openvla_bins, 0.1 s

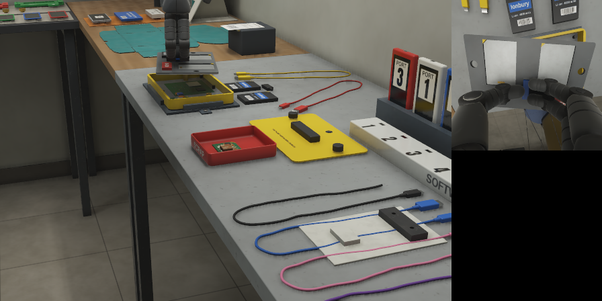R -112 -213 1450, 0 93 38, 9 38 -92, 4, tips 0 -15 159, 15 12 160, -15 12 160. Base. Camera 1278, -1 -93 -37

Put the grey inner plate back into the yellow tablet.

129 135 125 128 115 123 0 128 128 128 128 128 128 128 128 128 128 128 128
